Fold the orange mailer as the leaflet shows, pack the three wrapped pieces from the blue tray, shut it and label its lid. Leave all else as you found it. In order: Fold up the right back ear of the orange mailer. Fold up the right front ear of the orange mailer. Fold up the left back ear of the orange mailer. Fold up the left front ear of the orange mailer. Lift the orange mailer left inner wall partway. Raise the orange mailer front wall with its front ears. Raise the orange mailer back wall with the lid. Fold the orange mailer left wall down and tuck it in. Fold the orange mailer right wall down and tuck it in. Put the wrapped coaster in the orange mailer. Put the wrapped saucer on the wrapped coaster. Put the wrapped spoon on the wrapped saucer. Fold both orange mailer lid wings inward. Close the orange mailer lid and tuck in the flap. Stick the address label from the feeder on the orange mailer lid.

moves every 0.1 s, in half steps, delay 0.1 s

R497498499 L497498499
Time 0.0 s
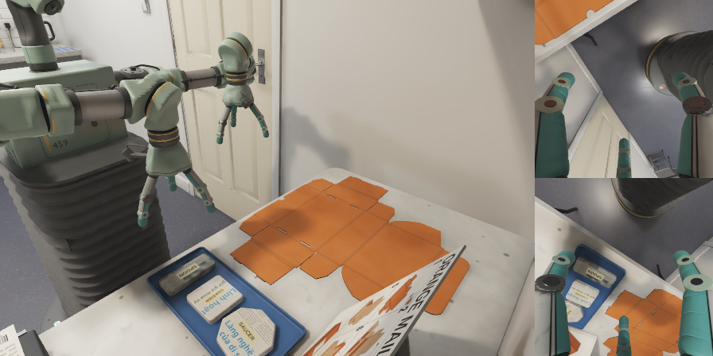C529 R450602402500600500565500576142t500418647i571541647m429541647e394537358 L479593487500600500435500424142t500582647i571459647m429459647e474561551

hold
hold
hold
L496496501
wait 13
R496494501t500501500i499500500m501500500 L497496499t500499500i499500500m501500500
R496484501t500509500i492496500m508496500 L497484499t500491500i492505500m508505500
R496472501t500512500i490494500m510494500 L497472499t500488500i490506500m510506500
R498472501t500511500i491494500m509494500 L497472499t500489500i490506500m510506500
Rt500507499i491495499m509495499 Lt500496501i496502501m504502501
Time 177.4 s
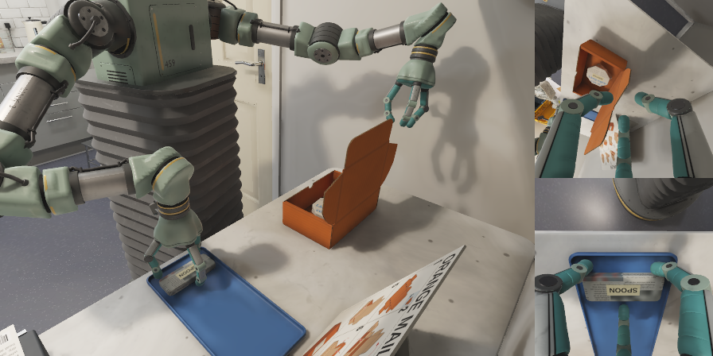C529 R456631382500600500596500527087t500443647i542524647m457525647e391562355 L588573454477594475592529525037t500526646i523487647m477487647e543532505

R499500503t500503500i499500500m502499500
Rt500503500i502501500m499501500
hold
Rt500503500i496498500m503498500
Rt500511500i490494500m510494500
Rt500512500i490494500
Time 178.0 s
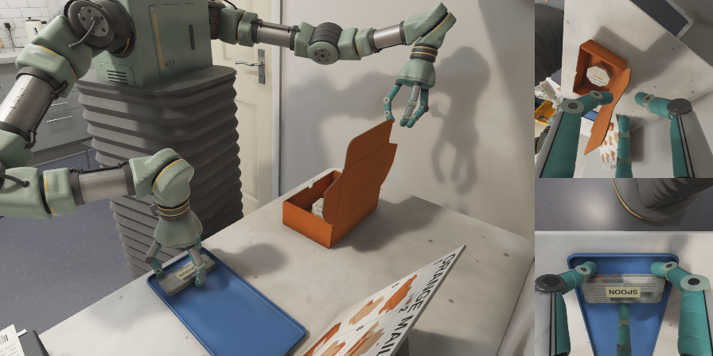C529 R456631382500600500596500527084t500449647i543525647m457525647e391563356 L588573454477594475592529525037t500526646i523487647m477487647e543532505

Rt500512500i490494500m510494500
Rt500513500i489494500m511494500
Rt500513500i500501500m500500499
Rt500502499i496499499m506497499
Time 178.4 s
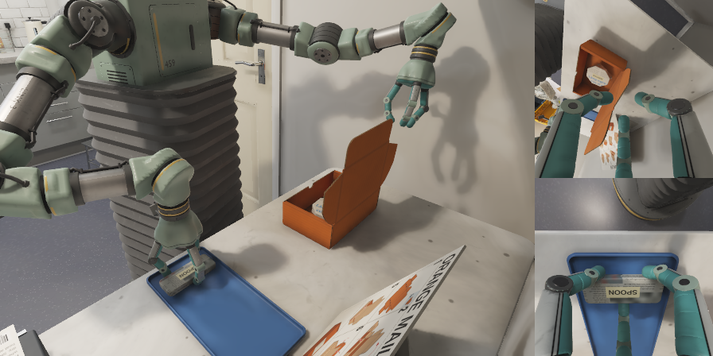C529 R456631382500600500596500527061t500463647i533518647m464521647e391563356 L588573454477594475592529525037t500526646i523487647m477487647e543532505

Rt500504497i490497497m513492496
Rt500506496i485493495m519487494
Rt500508497
Ri488498497m516490496
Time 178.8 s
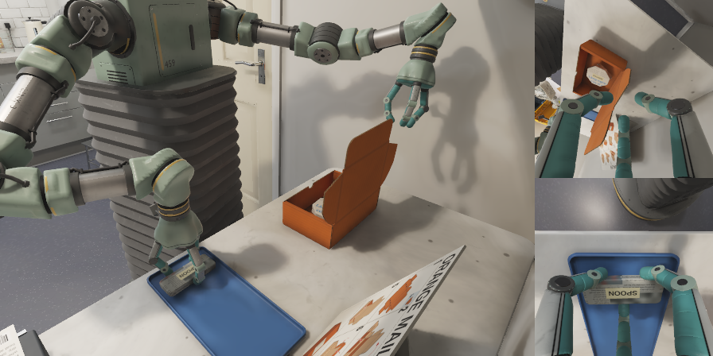C529 R456631382500600500596500527056t500466646i530515646m464521647e391563356 L588573454477594475592529525037t500526646i523487647m477487647e543532505

Ri490501498
Ri490502498
hold
R498494501
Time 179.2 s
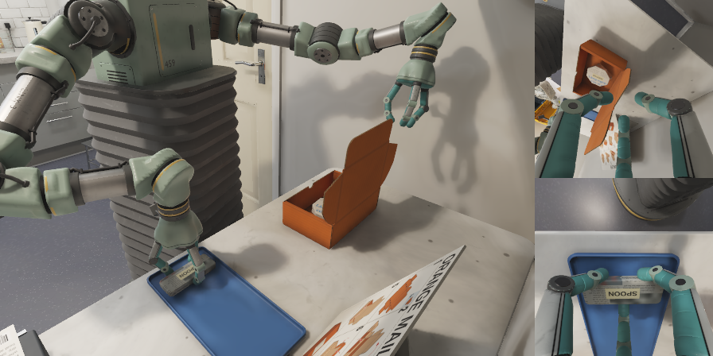C529 R456631382500600500596500527054t500467646i528514645m464521647e391563356 L588573454477594475592529525037t500526646i523487647m477487647e543532505

R498478501i489502498
R501454502
R504422505
R514400509t500507498i491496497e529466476
R544402524
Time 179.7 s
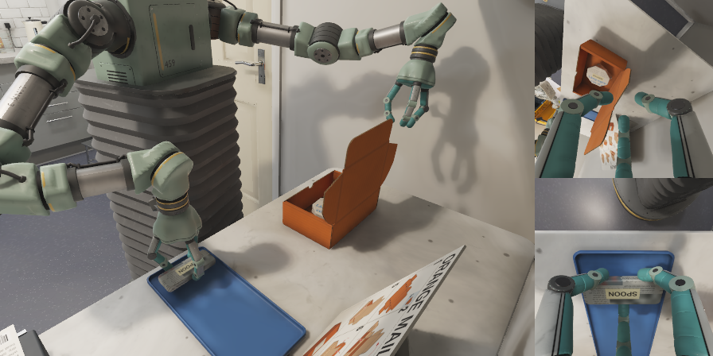C529 R456626382500600500596500527054t500467645i527515645m463521647e391560354 L588573454477594475592529525037t500526646i523487647m477487647e543532505

R579416543
R611442560
R632460569
R640472574500498500500i490500497
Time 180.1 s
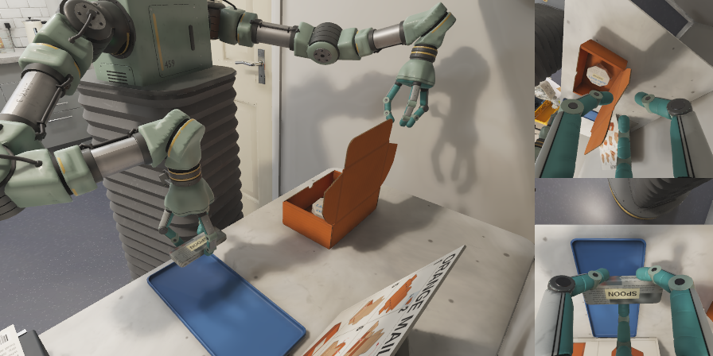C529 R465613386501600500596499527053t500468645i527512645m464521647e404559352 L588573454477594475592529525037t500526646i523487647m477487647e543532505

R644478577e673518549
R641480581e667514560
R638484586500498500500e660510571
R636488591e653506580
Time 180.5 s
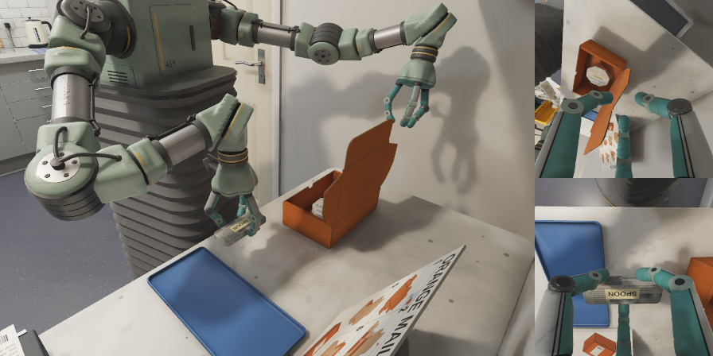C529 R487610397500600500596500528053t500468645i527512645m464521647e430562358 L589573454477594475592529525037t500526646i523487647m477487647e543532505

R634492596i491501498e645504592
R631494600499498498500e636504602
R630496602e626502610
R628496603499498498500e619500619
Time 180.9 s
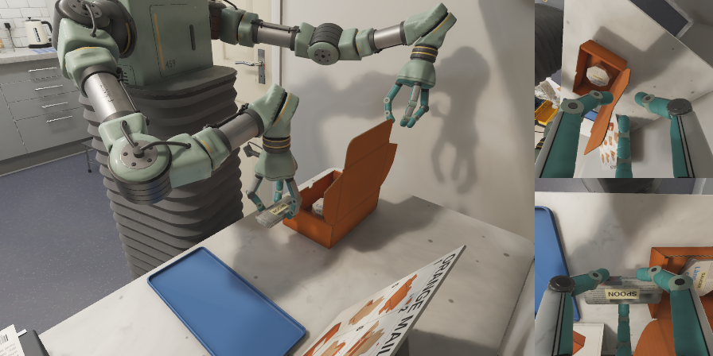C529 R508609411499600500596500529053t500468645i527513645m464521647e453562370 L589573454477594475592529525037t500526646i523487647m477487647e543532506

R626496604e612496628
R625494602i490502498m516489495e604490636
R619498598
R595510579
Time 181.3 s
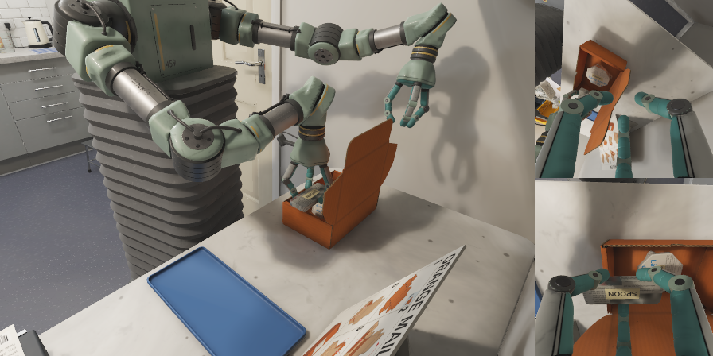C529 R528609427499600500596501529053t500468645i527513645m464521647e471561388 L589573454477594475592530525037t500526646i523487647m477487647e543532506

R567520556
R535520529i492497497m517491495
R513514512
hold
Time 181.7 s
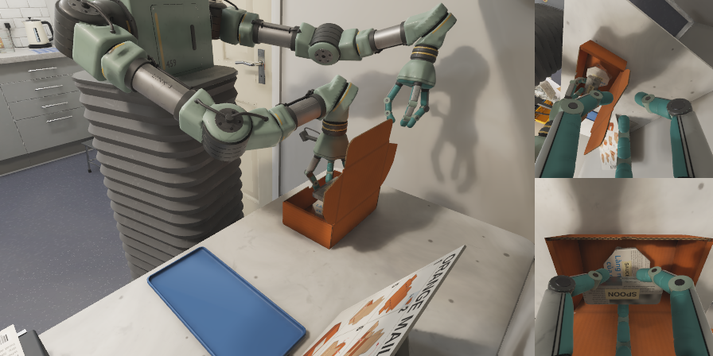C529 R542612437499600500596501529053t500468645i526513645m463520647e480560404 L589573455477594475592530525037t500526646i523487647m477487647e543532506

hold
Ri491500498m516490496
hold
hold
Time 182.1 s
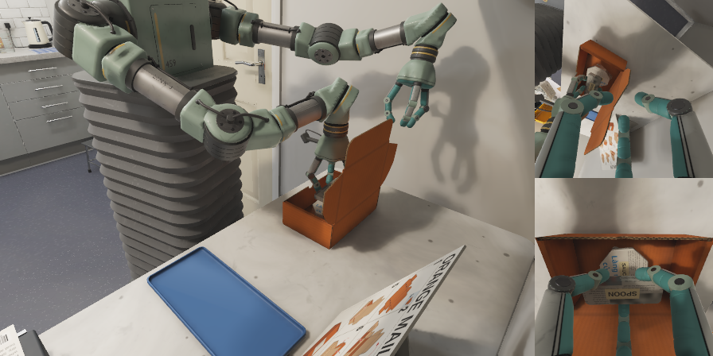C529 R542613438500600500596500529052t500468645i527511645m464521646e480560405 L589573454477594475592530525037t500526646i523487647m477487647e543532506

Ri490501498m515489496
R495496498
R494496496
hold
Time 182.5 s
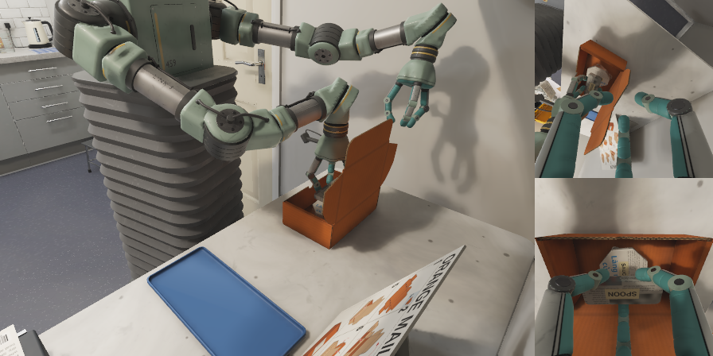C529 R542613438500600500596500529052t500468645i526512645m463520647e480561405 L589573455477594475592530525037t500526646i523487647m477487647e543532506

hold
hold
hold
R498518501
R498540501
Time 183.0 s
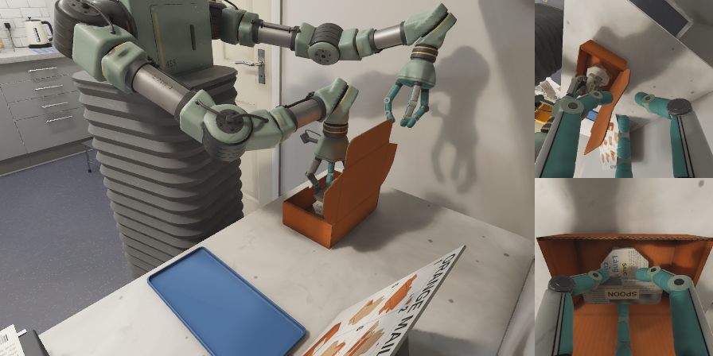C529 R542613437500600500596500529052t500468645i526512645m463520647e480561405 L589573455477594475592530525037t500526646i523487647m477487647e543532506

R496556501i491502498m516489496
R496556500
R496546500
R497536499
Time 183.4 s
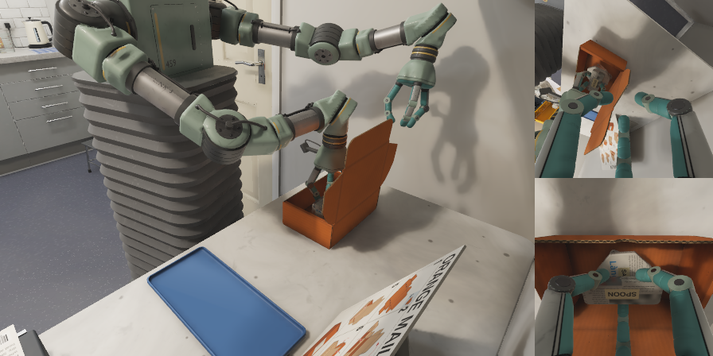C529 R542621437500600500596500529052t500468645i526513645m463520647e478564407 L589573455477594475592530525037t500526646i523487647m477487647e543532506

Ri493498497m518491495
R497510499
hold
hold
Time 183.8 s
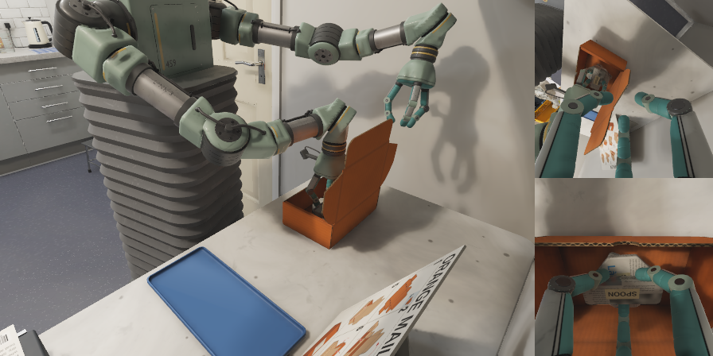C529 R542625437500600500596500529052t500468645i527511644m464521647e478566408 L589573455477594475592530525037t500526646i523487647m477487647e543532506

Ri491500498m515490496
hold
Rt500505499i493500499m511492498
Rt500502500i498500500m504497500
Rt500499500i501500500m499500500
Rt500498500i502501500m499501500
Rt500497500i503502500m498502500
Rt500496500i503503500m497502500
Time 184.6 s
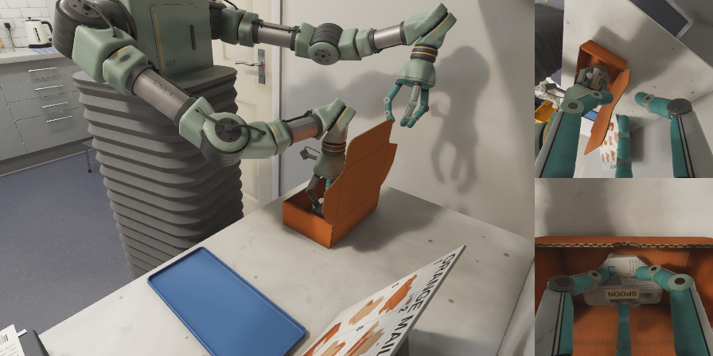C529 R542625437500600500596500529056t500467646i528511645m462522647e478566408 L589573455477594475592530525037t500526646i523487647m477487647e543532506

Rt500484500i514511501m489506500
Ri514512501m486508499
Rt500489500m486508499
Rt500496501i505505501m492504500
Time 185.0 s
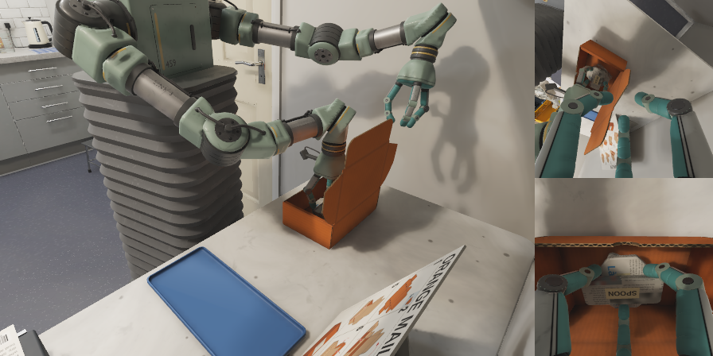C529 R542625437500600500596500529080t500453646i539520646m454527647e478566408 L589573455477594475592530525037t500526646i523487647m477487647e543532506

Rm502499500
Rm507496500
Rm508495500
Rm507496500
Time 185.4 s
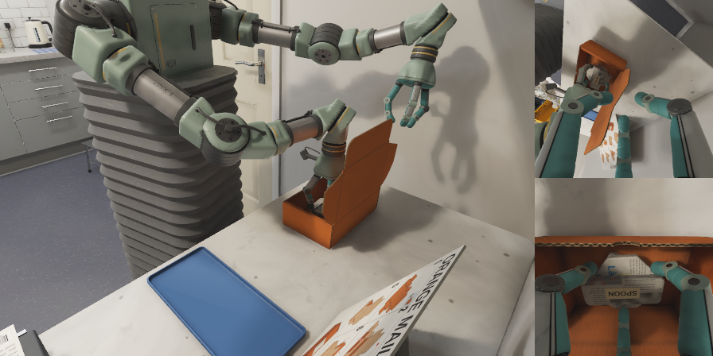C529 R542625437500600500596500529091t500449647i544525647m450529646e478566408 L589573454477594475592530525037t500526646i523487647m477487647e543532506

R496492500
R496466500
R496434500m500500501
R491402493501494497500
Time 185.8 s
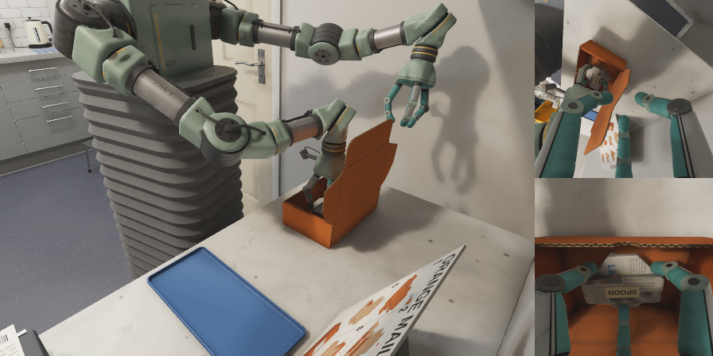C529 R542624437500600500596500529086t500449647i544525647m456525646e478566408 L589573455477594475592530525037t500526646i523487647m477487647e543532506

R482382481500488496500
R460380458503472490500
R439384436503456486500e462472390
R421390417506444483500e438480374
